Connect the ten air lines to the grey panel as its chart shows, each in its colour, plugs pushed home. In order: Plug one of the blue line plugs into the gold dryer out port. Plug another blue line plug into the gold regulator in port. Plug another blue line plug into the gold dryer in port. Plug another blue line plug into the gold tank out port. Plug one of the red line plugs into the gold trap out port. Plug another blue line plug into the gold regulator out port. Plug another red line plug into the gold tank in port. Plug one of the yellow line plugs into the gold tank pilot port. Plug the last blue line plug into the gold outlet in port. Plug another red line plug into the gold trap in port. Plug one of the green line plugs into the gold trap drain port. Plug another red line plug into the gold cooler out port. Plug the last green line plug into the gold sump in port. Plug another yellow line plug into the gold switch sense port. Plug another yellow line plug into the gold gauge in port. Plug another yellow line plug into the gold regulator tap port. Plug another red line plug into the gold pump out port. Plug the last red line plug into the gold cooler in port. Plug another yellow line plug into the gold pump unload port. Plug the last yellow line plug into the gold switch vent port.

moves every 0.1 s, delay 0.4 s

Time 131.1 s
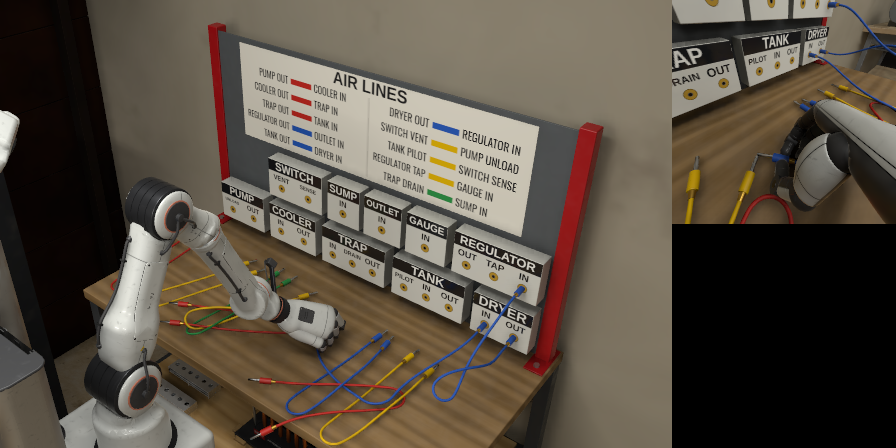C532 R493812621510584553598501481000t525549654i527578656m509562601r486557591l470556582e420674544

R521471467510506506500m500500496r500501496l500501497
R525475463510507508500m500500496r499501496l500501497
R527479463508508509500m500501496r499501497l500501497
R527484467505508508500r499501497
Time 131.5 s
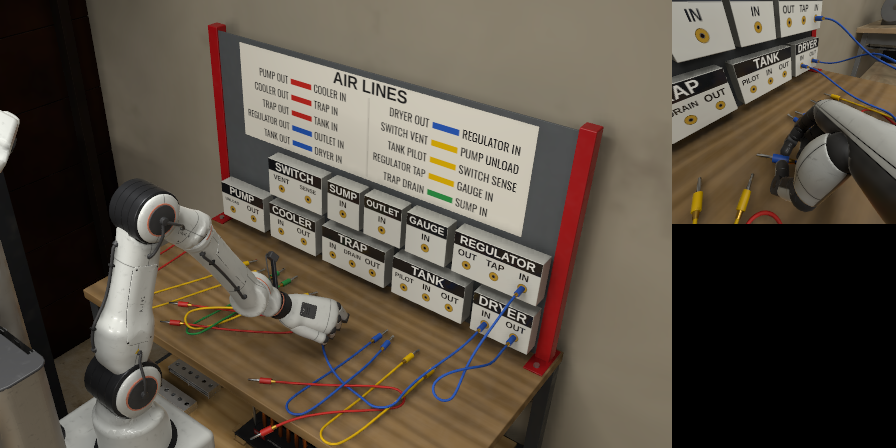C532 R496800616512579561597503478000t525549655i526578657m509562596r486558586l470557577e415670536

R527488472502507508500t501508497i502492496m500502498r500502498l500501498
R527493476500506507500t501509496
R523496482499505504500i501492496m500501499r500502499
R512500490499502502500t501510496i501490495
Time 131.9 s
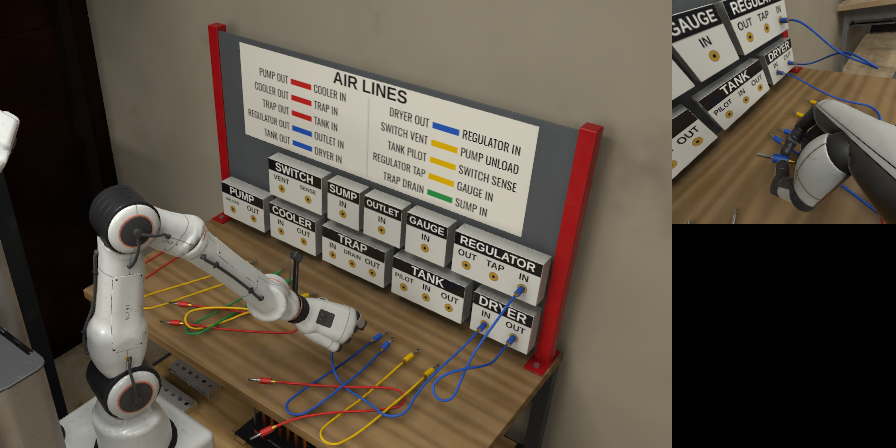C532 R507789602510571570593518468000t525549655i526578657m509562591r486559581l469559574e409667524

R504501496t501509496i501491495
Rt500507497i501493496
R500500498
hold
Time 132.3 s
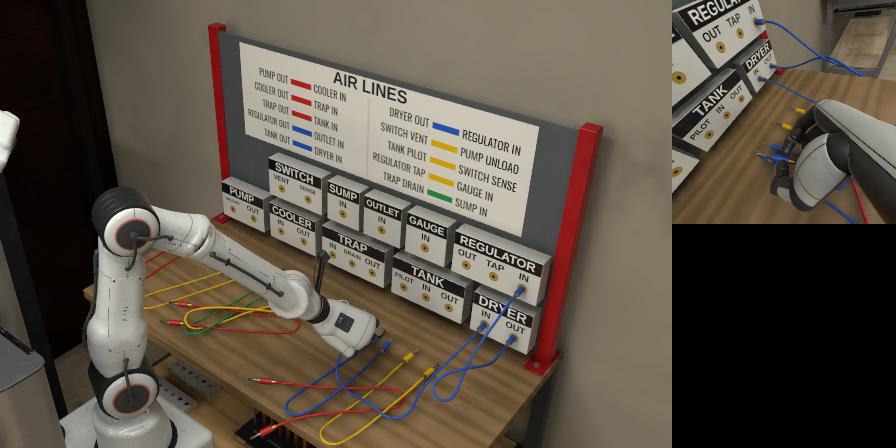C532 R517786594509571570588527461001t525549655i526578657m509564589r486560579l469559572e410667522

hold
hold
hold
R503501499500501501500
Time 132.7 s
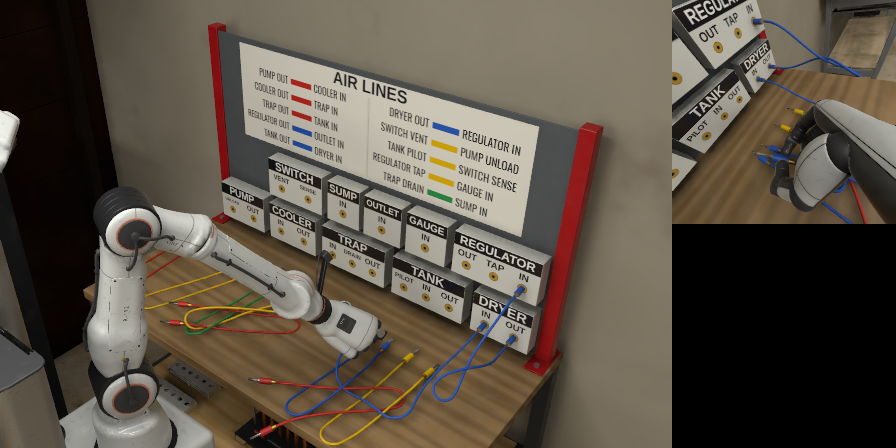C532 R517787593509571569588527461001t525549655i526578657m509564589r486561579l469559572e411667522

R507502499500501503500
R515502501499501505500t500508497
R522503504497501506500t500507497
R527505506496502505500t501509497i502492496
R529505506495503504500t501510496i502490495
R530505507494503503500t501512495i502489494
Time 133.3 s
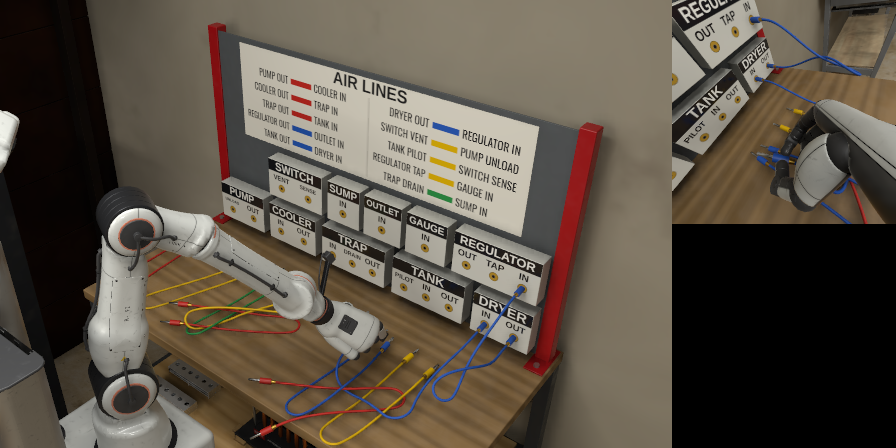C532 R518787593509571569587528460001t525549655i526578657m509564589r486561579l469559572e412668523

R531504508494504501500t501513494i502488493
R531504509493504500500t501514493i503487492
R530504509492505499500t501515493i503486492
R529504510492506497500
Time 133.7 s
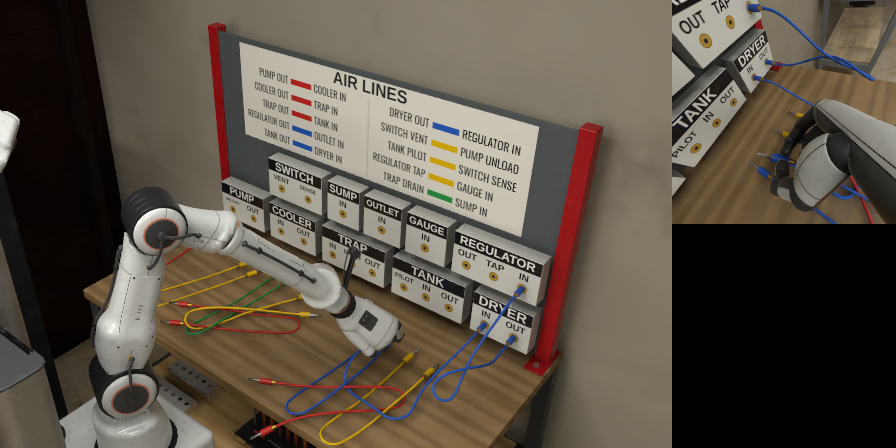C532 R529790595504576565583534456001t525549655i526578657m509564589r486561579l469559572e423670528

R529504511492506495500
R528504512492506493500
R527504512492506492500
R525504513492507491500
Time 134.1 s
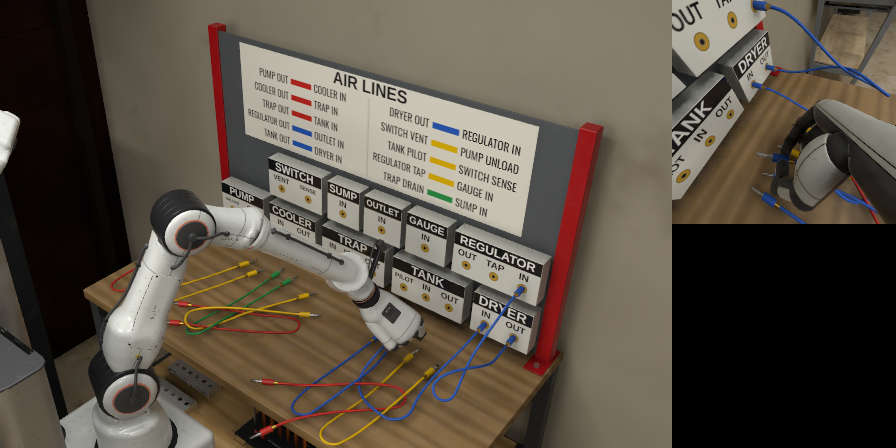C532 R543793599506582557580530448000t525550655i527578656m509564589r486561579l469559572e433676535

R523503514492507489500
R517502514494505490500
R512501511497503492500
R506500506t502513494i502488494
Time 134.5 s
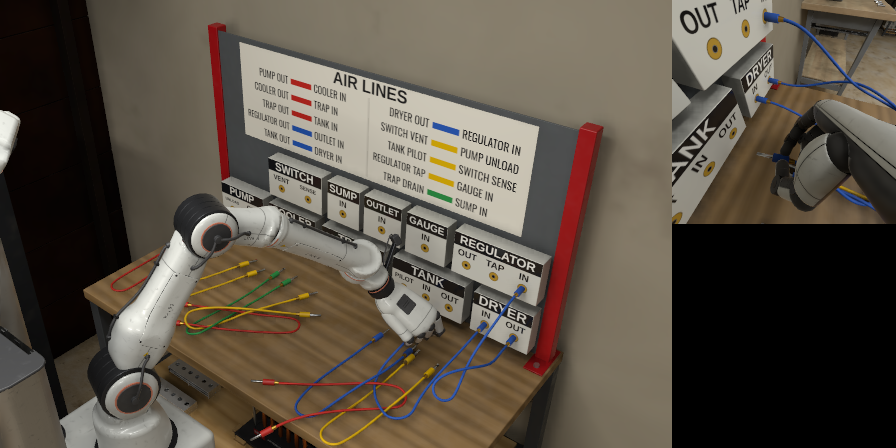C532 R555795603515587547578519440000t524550655i527578656m509564589r486561579l469559572e442683543

R501499502500501498500t501512495i501489495
Rt501507497i500493497r499501499
Ri500494497
hold
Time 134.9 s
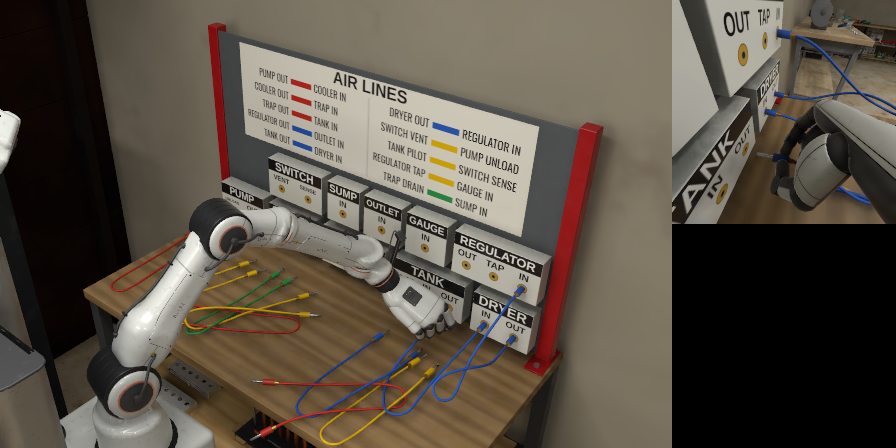C532 R566797608531588536574502432000t524550655i527578656m509564589r486561579l469559572e446690551

hold
hold
R498499499
hold
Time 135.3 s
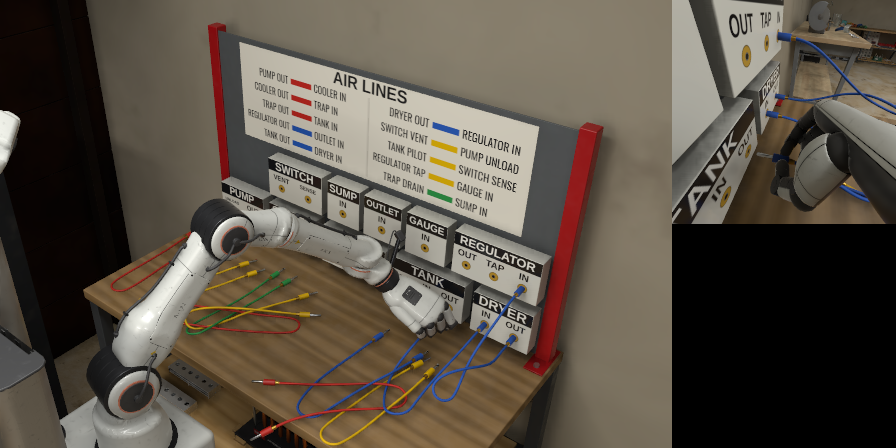C532 R566797609533588535573500432001t525549655i526578657m509564589r485561579l469559572e447690552

hold
hold
hold
R502499502
R504498505
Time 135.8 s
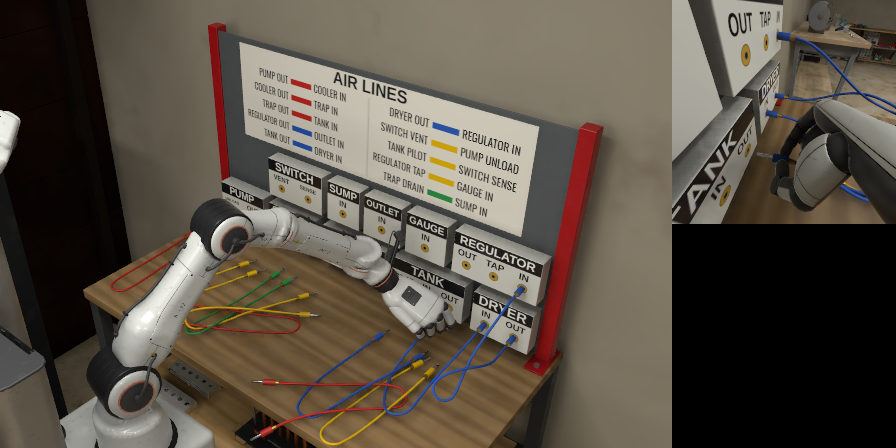C532 R566797609533588535573500432001t525549655i526578657m509564589r485561579l469559572e446690552

R504498506501501499500
R503498506
R504498505
R504499504
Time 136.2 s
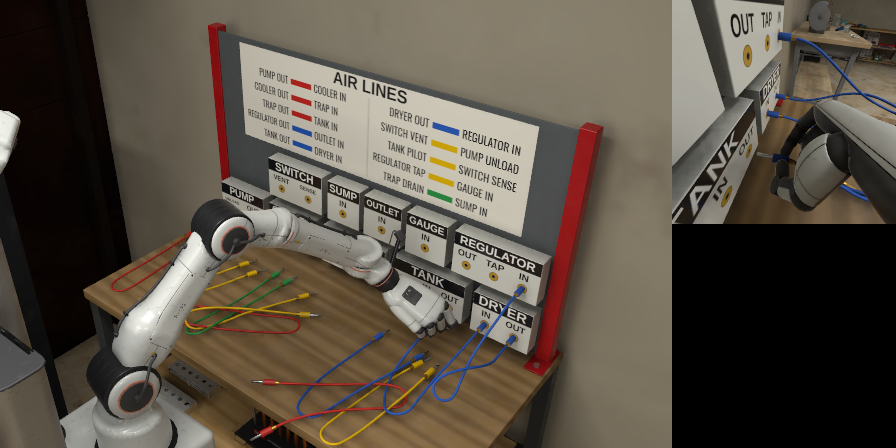C532 R566797609533588535573500432001t525549655i526578657m509564589r485561579l469559572e447690552

hold
hold
hold
hold
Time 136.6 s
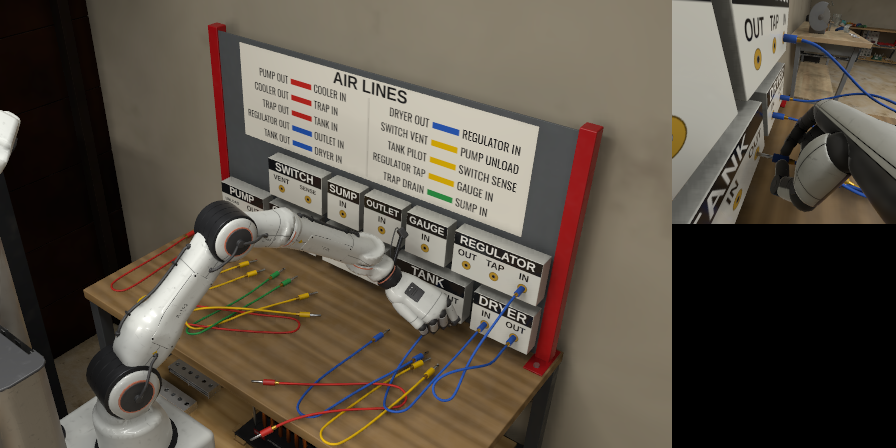C532 R569797612534587536572500431001t525549655i526578657m509564589r485561579l469559572e448692553

R500498502
R502498504
R503499506
R504499505i501492496
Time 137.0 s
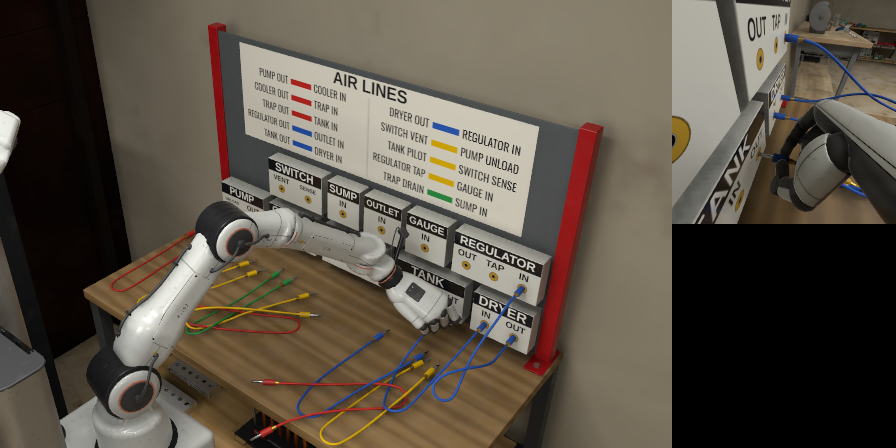C532 R569797612534587536572500431001t525549655i526578657m509564589r485561579l469559572e448693554

R503499503
R502500502t501509496i502491495
R501500501t502510496i502489494
Rt502512495i502488493
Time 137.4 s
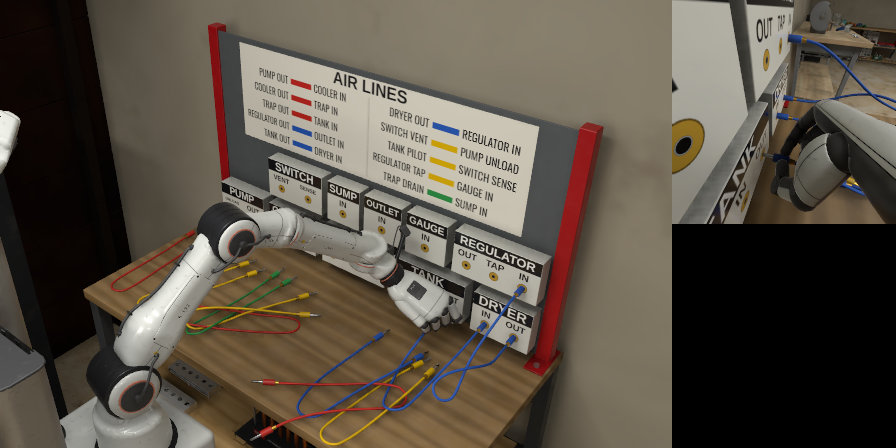C532 R570797614534587536572501431000t524549655i526579657m509564589r485561579l469559572e449694555

Rt503513494i503487493
Rt503515493i503486492
Rt503517492i503484491
Rt503519491i503482489
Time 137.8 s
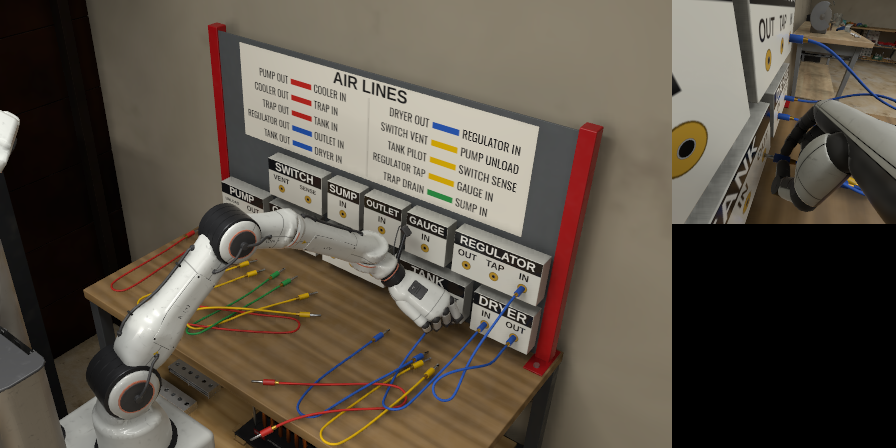C532 R571797614534587536572501431000t523550654i526578657m509564589r485561579l469559572e450695555

Rt503520491i503481489
R502498503
R503498505
R504499507
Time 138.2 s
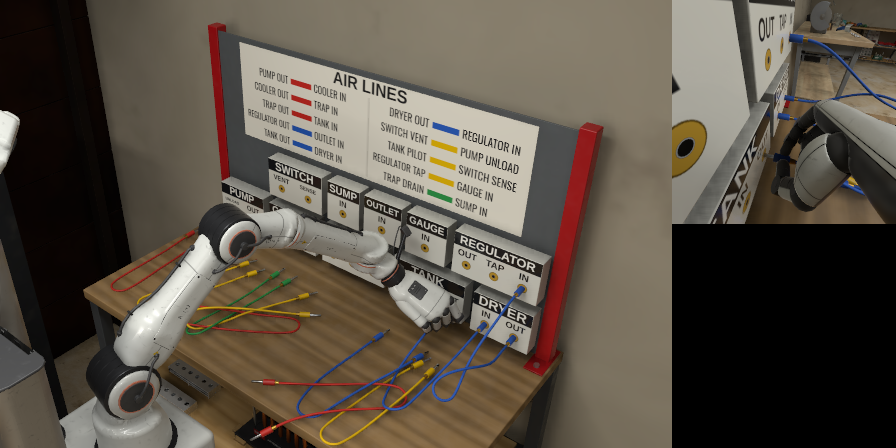C532 R571797614534587536572501431000t524550654i528578656m509564589r485561579l469559572e450695555

R505499507
R506499508
R506499509
R507500510
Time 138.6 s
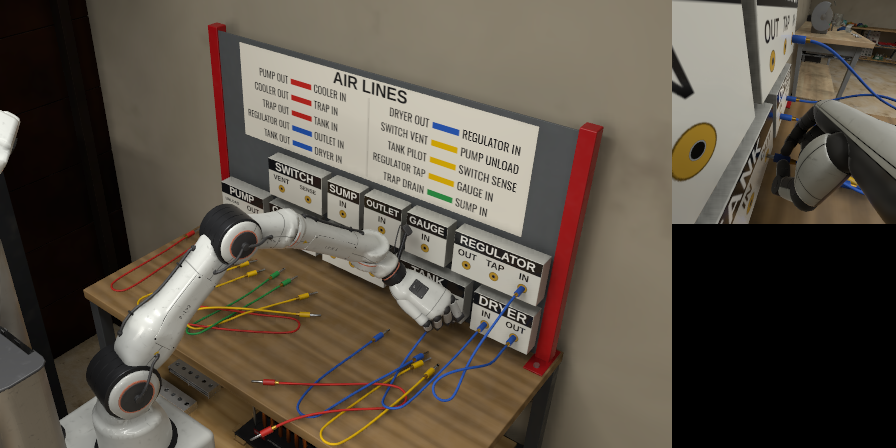C532 R571797615534587536572500431000t523550654i526578656m509564589r485561579l469559572e450695555

R508500511
R506500508
hold
hold
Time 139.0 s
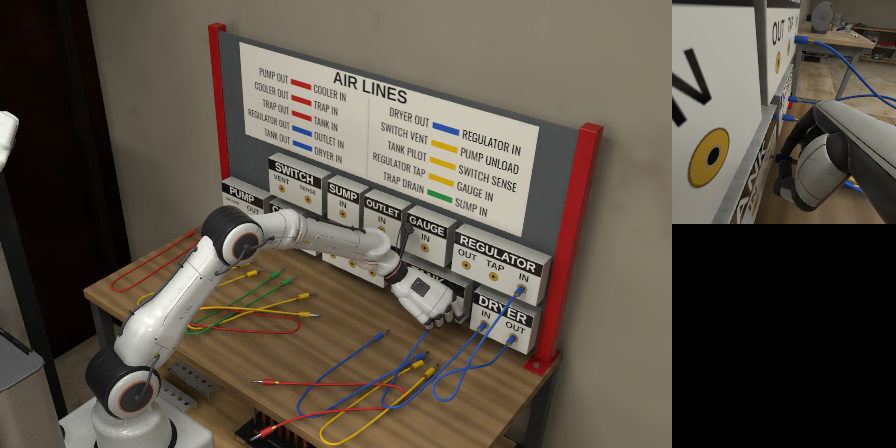C532 R573797617534587536572501431000t521551654i526578657m509564589r485561579l469559572e451697556

R501500502t505515494i503485492
R500500500t502505498i501495498
R500500500500500500500t500499500i500501500l500500501
Rt500499500l500500501
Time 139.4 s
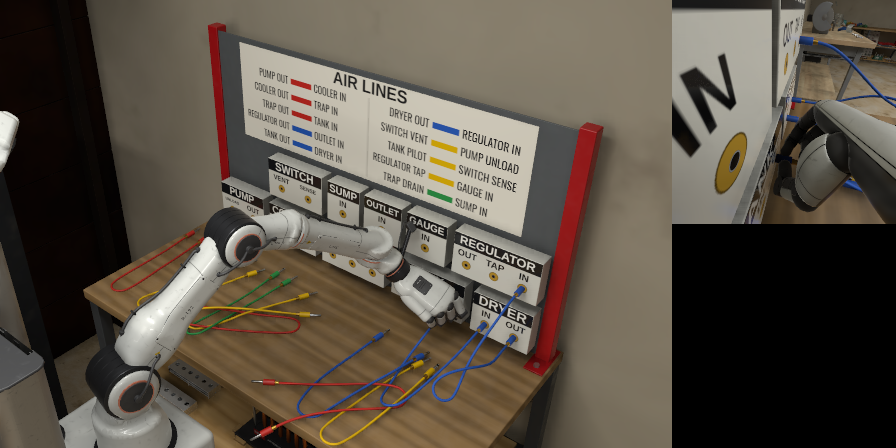C532 R574797619534587536572501431000t521550654i526578656m509564589r485561579l469559572e452699558

Rt500498500i500502500l501500500
Rt500498500i500502500l501500500
Rt501494501i499507500m500499503r500499502l501499501
Rt503493501i499510500m500499508l500500504
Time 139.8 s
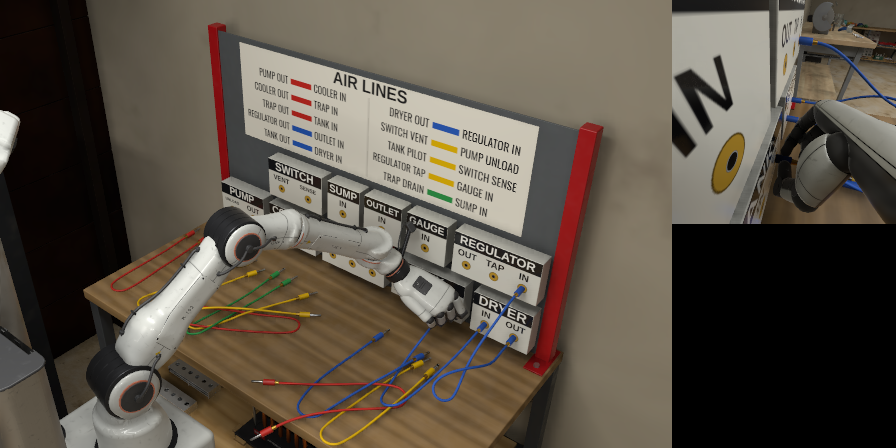C532 R574797619534587536572501431001t520549654i526579657m509564589r485561579l468559572e452698557

Rt503496500i499508500m500497510r500497509l500498505
R499498499t503502500i500501500m500499510r500498505l501497508
R495494495t501498500i499503500m500500508r500498509l502497507
R489489488t500492501i499507500r500499507l501500504
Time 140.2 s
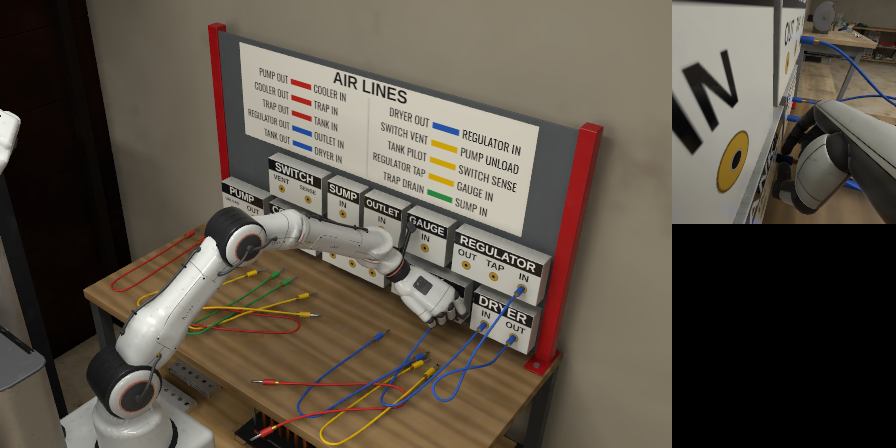C532 R574797619534587536572501431008t521545655i525584657m509563591r485560580l469559573e452698557

R481484482498496500500t500493500i499508500m500500503l501500503
R474484479495488500500r500500503
R470487478495484500500
R469491479495482500500l501499501
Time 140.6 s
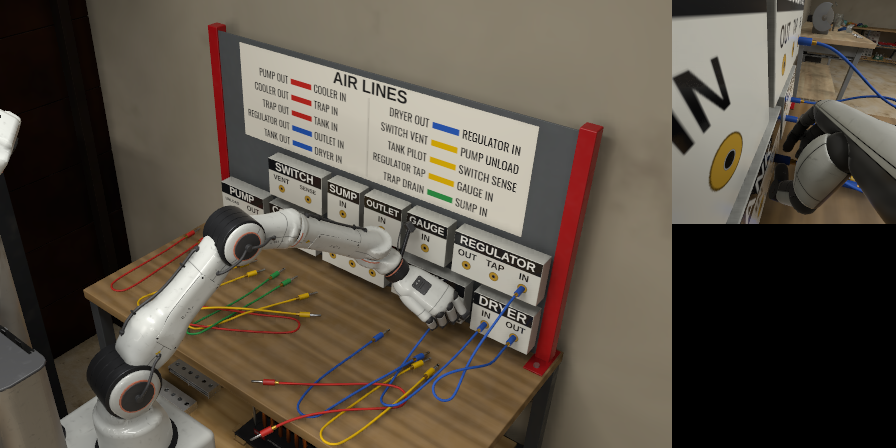C532 R573796618534587536572501431011t524543655i525589657m509561602r485558587l469556581e451697557

R470494482495482500500
R470495482496482500500
R468497482497482500500m500500501
R467498483497482501500
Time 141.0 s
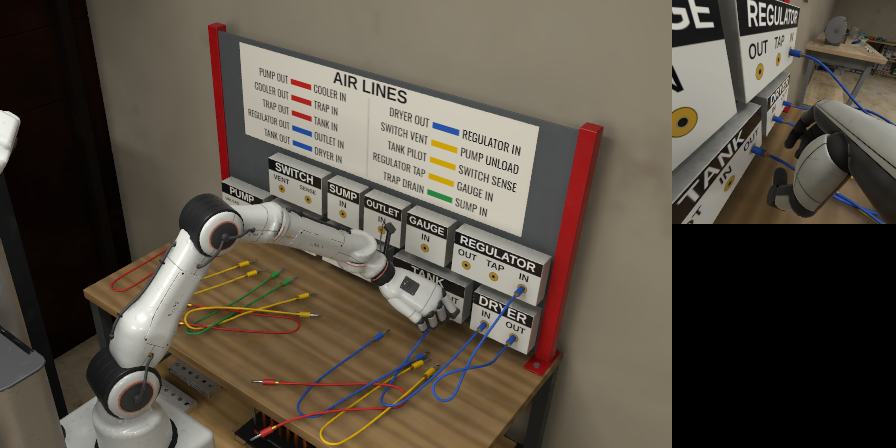C532 R561790609528589536583496445022t524536655i524597657m509561605r486557594l470556584e442685548

R466499483497482501500
R467499483497482500500
R466501483498481501500
R465502483498481501500
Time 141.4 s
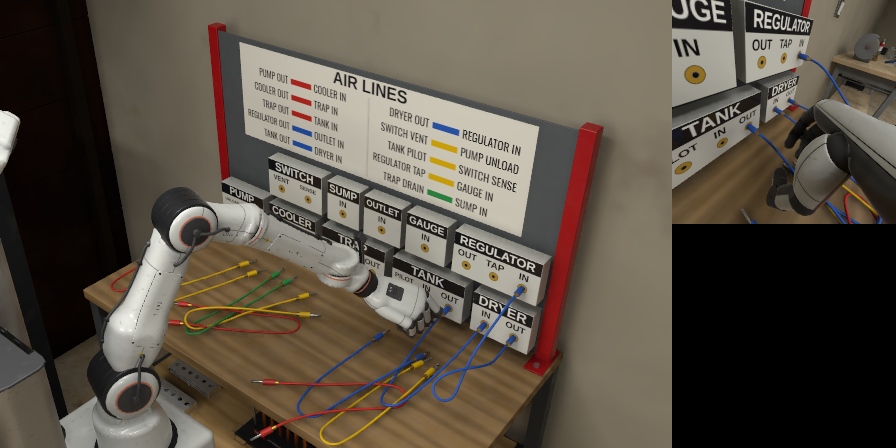C532 R547788601519591537595492470022t524536655i524597657m509561605r486557594l470555584e432676538

R464503483499482501500
R463505483499481501500
R464506484499481501500
R464506484499482502500
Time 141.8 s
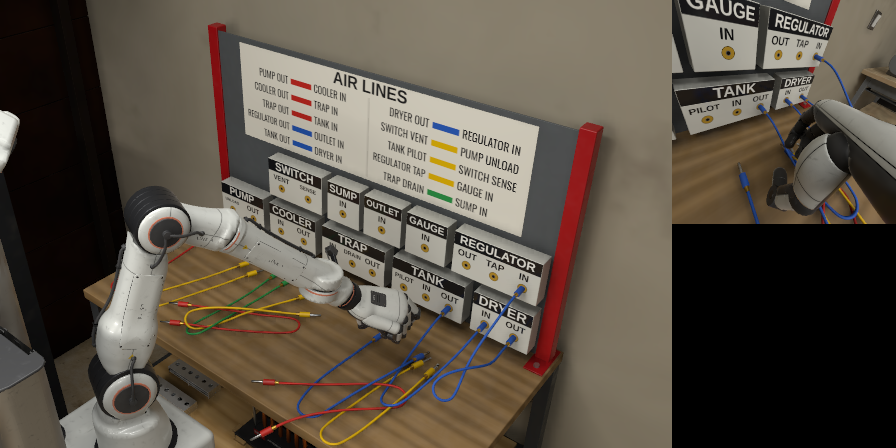C532 R534788595510592537599492495022t524536655i524597657m509561606r486557594l470555584e422670528

R464505484499482502500
R464505484499481502500
R465505485500481503500
R467504485500481503500
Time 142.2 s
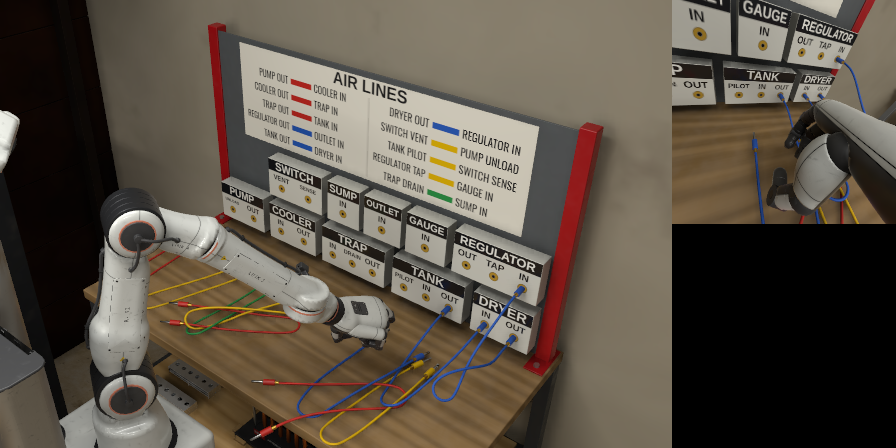C532 R516789587498593536596492526022t524536655i524597657m509561606r486557594l470555584e413668522

R468504486500481503500
R469505486500481504500
R471505487500481504500
R473505488500481504500
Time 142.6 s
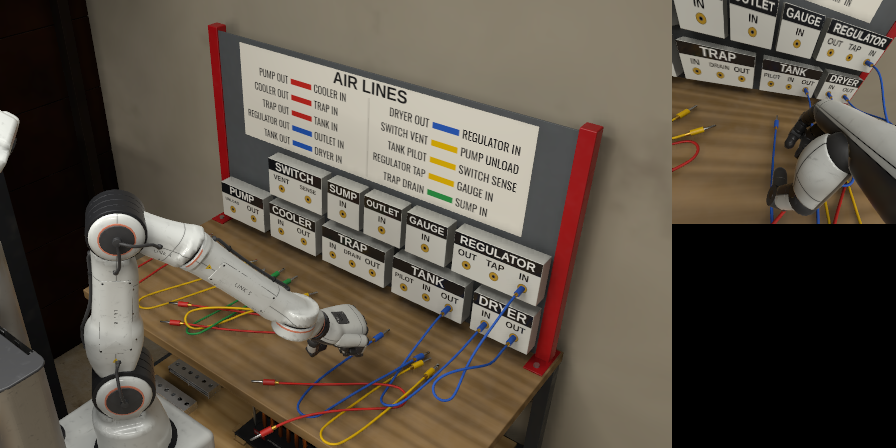C532 R501790581488593534587493548022t524536655i524597657m509561606r486557594l470555584e407667518

R475506489500481505500
R477506490500482506500
R480506492501482506500
R482506493501482506500
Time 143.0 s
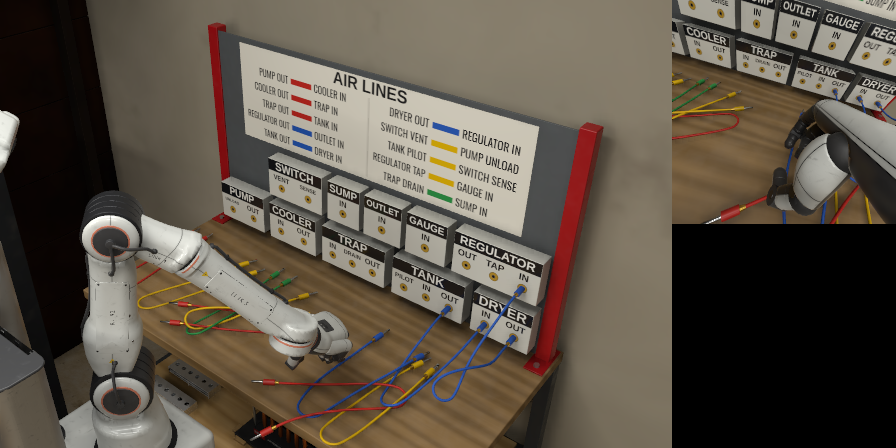C532 R485793574475593528568496573022t524536655i524597657m509561606r486557594l470555584e406666517

R485507494501482506500
R486507494501482506500
R488508496502482506500
R491509497502482506500
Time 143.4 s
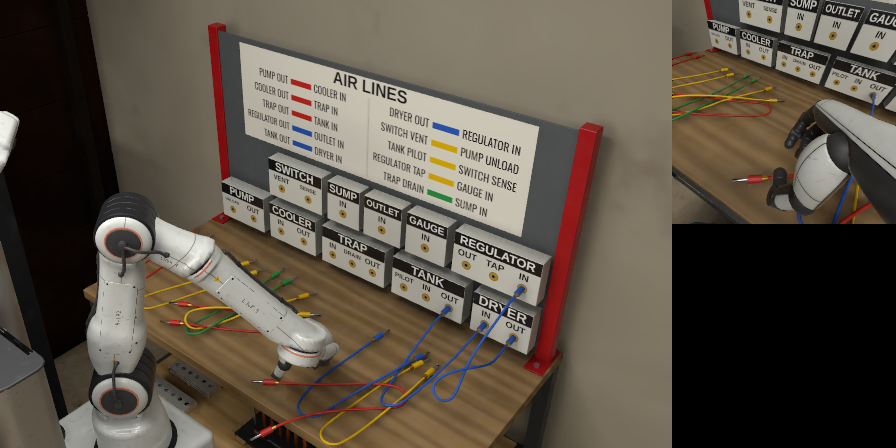C532 R474795570462590520546499589022t524536655i524597657m509561606r486557594l470555584e412667517

R494510498501485505500
R496510499501489505500
R497508499500494504500
hold
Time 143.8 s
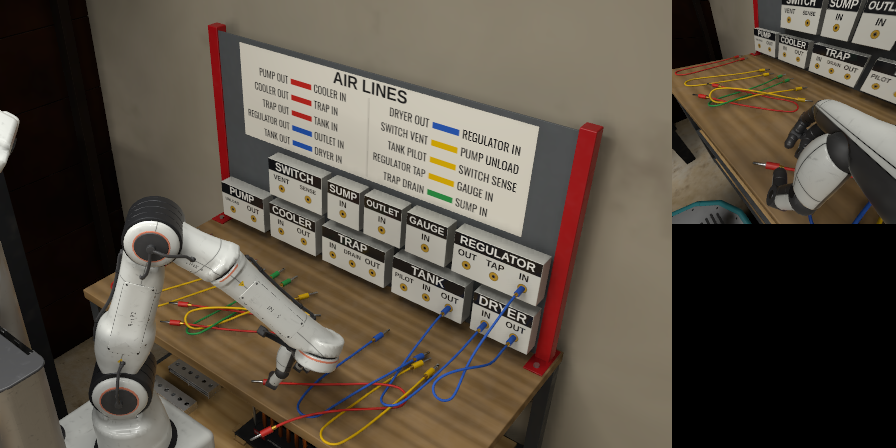C532 R467798567451587510520500598022t524536655i524597657m509561606r486557594l470555584e423670518

R500500500500500500500
hold
hold
hold
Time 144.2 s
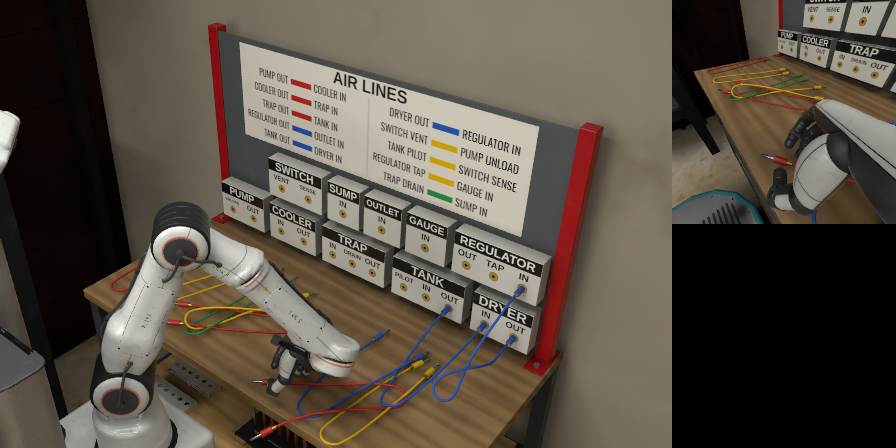C532 R465802566445583503506500600022t524536655i524597657m509561606r486557594l470555584e434674520

hold
R500499501
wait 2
R499501501t500501500i500499500
R497507505500502500500t500505500i500495500
R495513509500505500500
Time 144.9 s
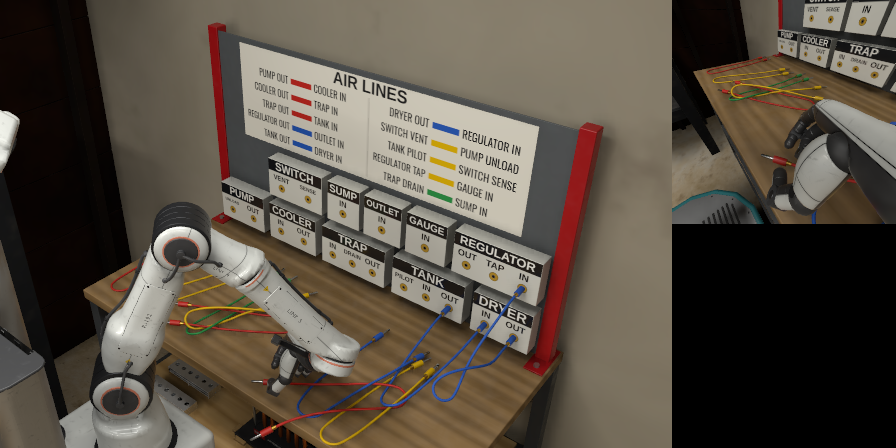C532 R465802566445583503506500600022t524536655i524597657m509561606r486557594l470555584e434674520

R496516508500505500500i501495500
R497517504t500502500i501495500
R499515502i501495500
R500512501500501499500t500502500i500495500
R500507500t500503500i500495500
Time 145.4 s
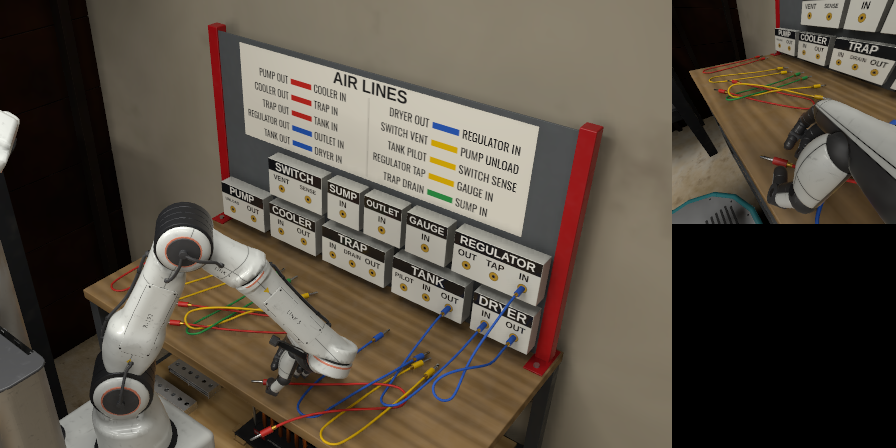C532 R464805568445583505510500600016t524540655i524594657m509561606r486557594l470555584e435675521

Rt500503500i500495500
Rt499504500i500495500
Rt499504500i500495500
Rt499504500i500495500
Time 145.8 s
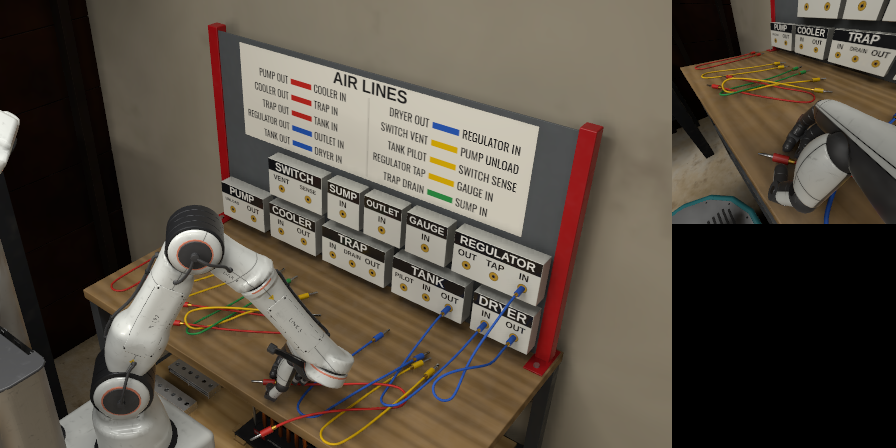C532 R464812570445583506512500599011t524542655i525588657m509561606r486557594l470555584e440677522

Rt499504500i500495500
Rt499504500i500499500
Rt499503499i500497499m499501499
R499500500501500500500t500508497i502491496m500500496r500501496l500501497
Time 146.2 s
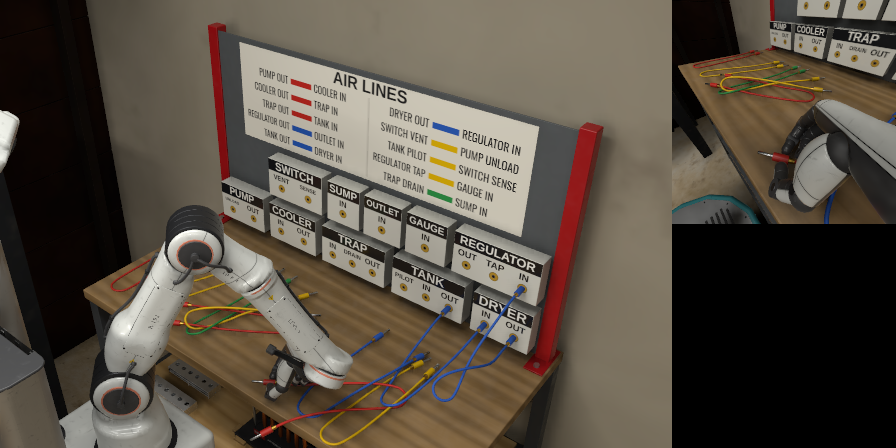C532 R464812570446584506512500599005t525546655i526582657m509561606r486557594l470555584e440677522

R498492500501500498500t501513494i503486493m500499495r500500496l501500496
R497480499501500495500t501515493i503485492m500500495r500500496l501501496
R497464499502500490500t501511496i502489495m500500495r500500496l501501496
R498454499503502488500t500507498i500494497m500500495r500500496
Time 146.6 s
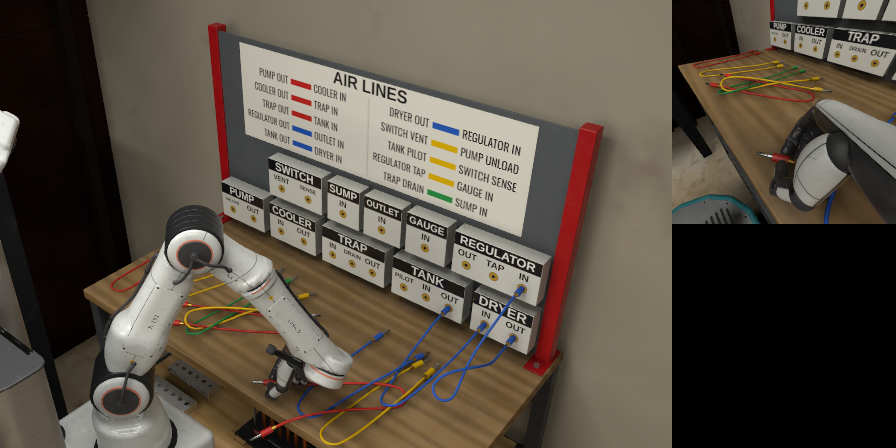C532 R464812570446584506512500599001t525548655i526580657m509561605r486557594l470555584e439677522

R503448497504507491500t501508497i501492496m500500496r500501496l501501497
R510446496506513496500t501510496i501491495m500500496r500501496l500501497
R516450495508518503500t501512495i502489494m500500496r500501496l500501497
R520456495510520509500t501513494i502488493m500500496r500501496l500501497
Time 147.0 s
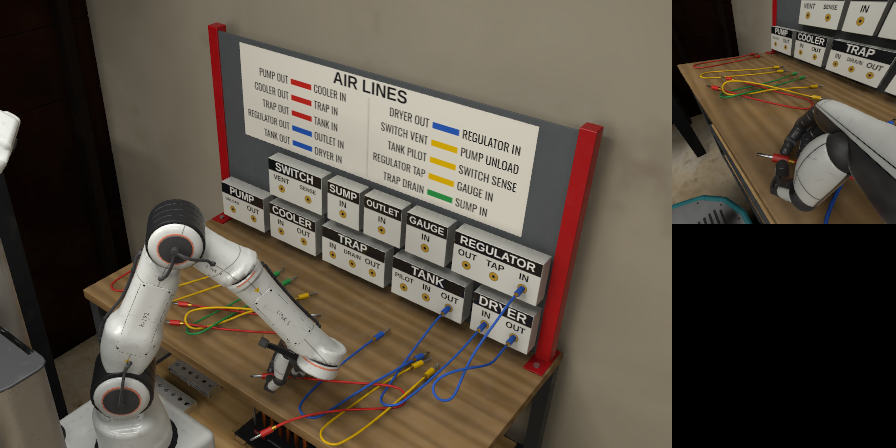C532 R463804570453588508512497599000t525549654i527578656m509562599r486557589l470556580e428671520

R522462495512520514500t502514493i503487492m500501497r500501497l500501497
R522466495513518516500t502515493i503486492m500502498r500501497
R521469495513516517500m500502498r499502498l500501499
R521470496514514518500
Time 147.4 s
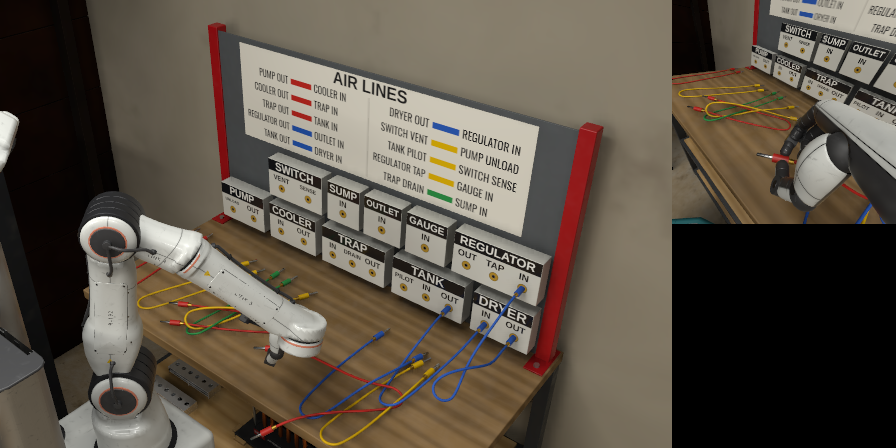C532 R468781569463590523530488595000t524549655i526578657m509561593r486558584l470558575e405666516

R523469497515513519500
R525468497515512520500
R528463498516511519500
R531457499517511516500
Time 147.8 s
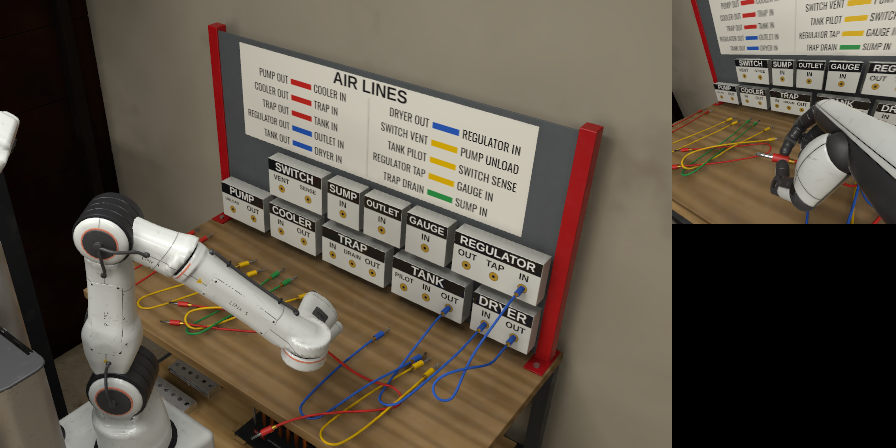C532 R476767568457577547555481581000t524549655i528578656m509563590r486559580l469559573e405666515

R533451500516512511500
R534447501514515506500
R532444502511519500500
R528443504508522495500
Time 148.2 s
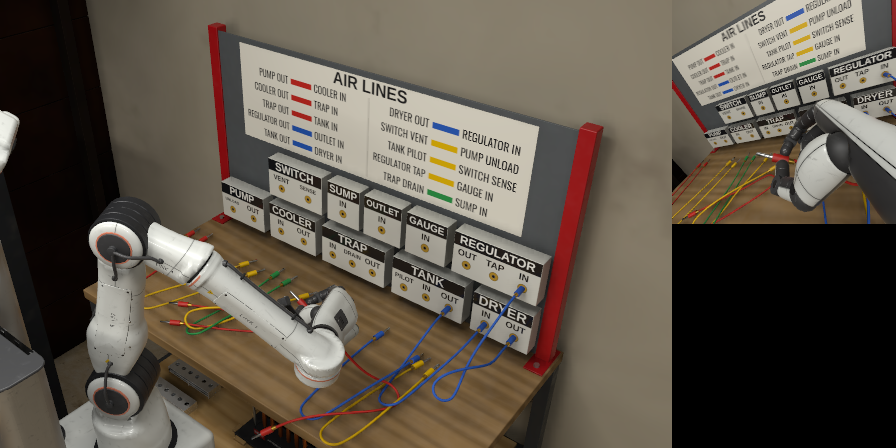C532 R487749569450548572576484563000t524549654i527578656m509564589r486560580l469559572e413667513

R524444505506524491500
R522446506504525489500
R520446507502525489500
R520446508501524489500
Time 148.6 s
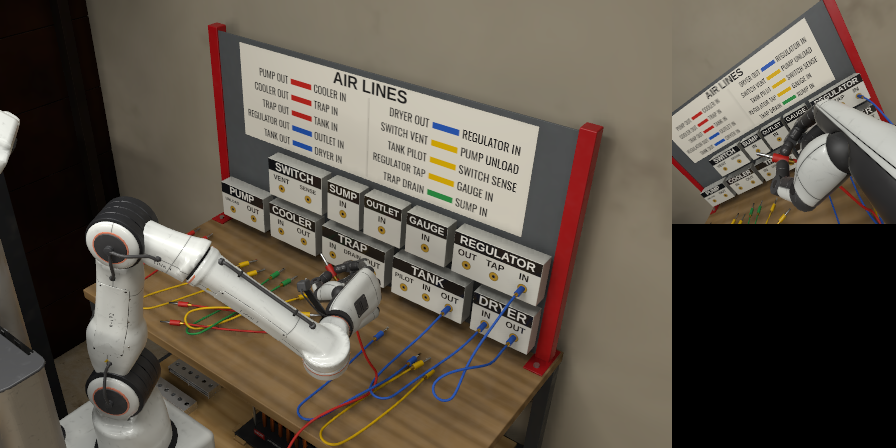C532 R503725570465528589589481541000t524549655i527578656m509564589r486560580l469559572e409667513

R519447508500523490500
R518449508499522491500
R517448509497521493500
R516448510497520494500
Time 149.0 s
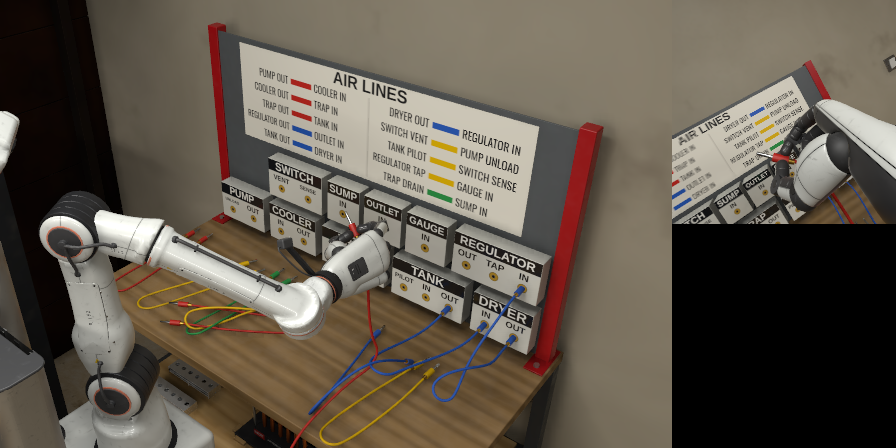C532 R514705572497526597594467512000t524549655i527578656m509564589r486560580l469559572e388667516

R516447510496518496500
R515447510496517498500
R514446511495516499500
R512445512495514501500
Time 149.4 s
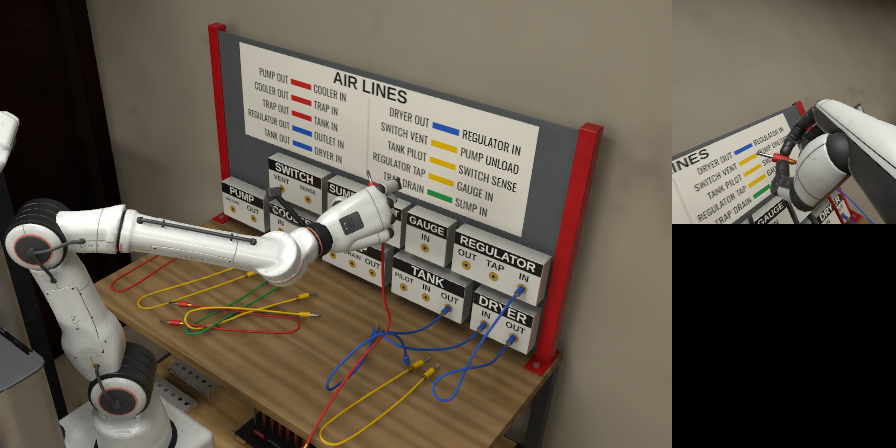C532 R524682576530525592588454484000t525549655i527578656m509564589r486560580l469559572e375669513

R508444511495513502500
R503445510495513502500
R490449509495511503500
R478457508496510504500
